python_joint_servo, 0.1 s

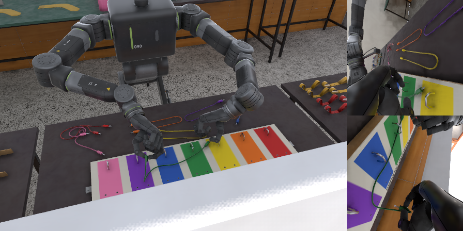R joints 95 34 -96 91 23 -43 5, 705 -123 107, 78 -37 -50, 42 91 0, 0, tips 17 34 107, 19 55 108, 7 44 66, -10 41 60, -21 41 54. L joints 87 23 -71 48 118 -83 -121, 632 100 57, 34 -34 -88, 67 74 -2, 13, tips 17 -27 107, 17 -67 108, 6 -43 74, -10 -40 66, -21 -39 60. Torso joints 192. Base. Camera 1253 -177 748, -74 19 -65, 26 96 -1
right.servo_j([1.660, 0.596, -1.683, 1.594, 0.395, -0.745, 0.088])
right.gripper.move(0.000)
right.move_thumb(0.017, 0.034, 0.107)
right.move_index(0.019, 0.055, 0.108)
right.move_middle(0.007, 0.044, 0.066)
right.move_ring(-0.010, 0.041, 0.060)
right.move_little(-0.021, 0.041, 0.054)
left.servo_j([1.512, 0.404, -1.243, 0.845, 2.058, -1.446, -2.108])
left.gripper.move(0.013)
left.move_thumb(0.017, -0.027, 0.107)
left.move_index(0.017, -0.067, 0.108)
left.move_middle(0.006, -0.043, 0.074)
left.move_ring(-0.010, -0.040, 0.066)
left.move_little(-0.021, -0.039, 0.060)
torso.move(0.192)
base.move(0.000, 0.000, 0.000)

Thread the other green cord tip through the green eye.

right.servo_j([1.659, 0.596, -1.683, 1.592, 0.394, -0.744, 0.089])
right.move_thumb(0.018, 0.036, 0.105)
right.move_index(0.019, 0.051, 0.106)
right.move_middle(0.006, 0.044, 0.067)
right.move_ring(-0.010, 0.041, 0.059)
left.servo_j([1.508, 0.476, -1.287, 0.981, 2.067, -1.288, -1.915])
left.move_little(-0.021, -0.040, 0.060)
